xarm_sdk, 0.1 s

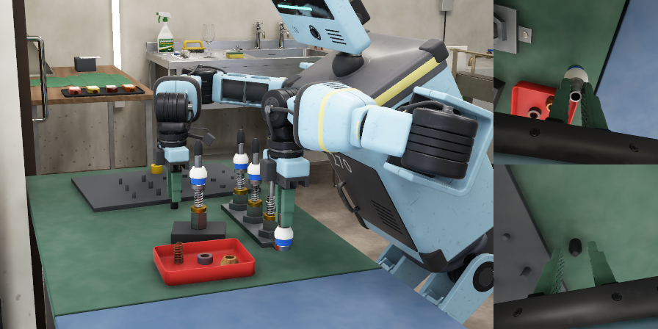R 487 -174 35, 0 0 -100, 1 100 0, 32. L 384 241 101, 1 0 -100, 1 100 0, 15. Base. Camera 882 1385 531, -34 -91 -25, -94 35 1
right.set_servo_cartesian([487.2, -174.5, 35.2, 180.0, -0.2, 179.5])
right.set_gripper_position(248)
left.set_servo_cartesian([383.6, 241.5, 101.3, 179.8, 0.3, 179.6])
left.set_gripper_position(116)
base.move(0.0, 0.0, 0.0)

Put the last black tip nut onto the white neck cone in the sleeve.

right.set_servo_cartesian([487.2, -174.5, 17.2, 179.9, -0.2, 179.5])
left.set_servo_cartesian([379.5, 216.9, 146.3, 179.6, 0.2, 179.5])
left.set_gripper_position(0)
base.move(0.0, -0.1, 0.0)
